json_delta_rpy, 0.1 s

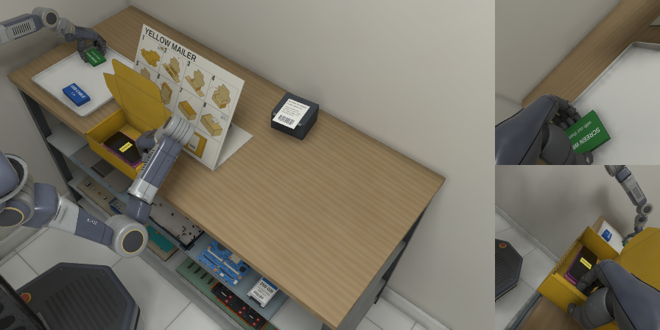R 459 -88 921, -1 5 -100, -25 97 5, 4, tips 15 33 124, 20 53 125, 4 52 125, -13 51 121, -28 88 110. L 594 515 889, 1 0 -100, -100 3 -1, 50, tips 15 -12 124, 21 -77 125, 4 -77 125, -13 -77 122, -27 -75 109. Base. Camera 95 -957 2011, 41 48 -78, 76 -65 0

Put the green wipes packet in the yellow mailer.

{"right": {"position": {"x": 0.3, "y": 0.2, "z": -0.1}, "grip": 0.00}, "left": {"position": {"x": -1.3, "y": -1.4, "z": 15.9}, "grip": 0.36, "middle": {"middle_x": -0.1, "middle_y": 1.7, "middle_z": 0.1}}}
